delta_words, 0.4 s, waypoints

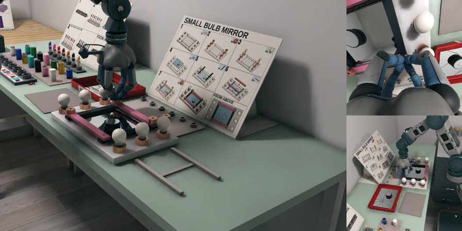R -152 437 1201, 0 100 0, 35 0 94, 7, tips 0 -13 154, 14 0 154, 0 13 154, -13 0 154. Camera 501, 1 38 92, 100 -4 0

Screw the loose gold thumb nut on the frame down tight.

R left 1 down 3 away 1 cw 52 close 7t500517489i471500479m501471479r529500479
